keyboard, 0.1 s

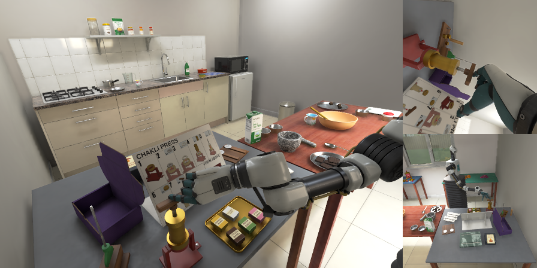R -49 355 427, -63 41 66, -73 -2 -68, 67, tips 15 -9 124, 11 103 124, 6 44 74, -10 40 66, -22 39 59. Base. Camera 594, -2 41 91, 100 5 0

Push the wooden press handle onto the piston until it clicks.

> f2 x1 index 1 1 0
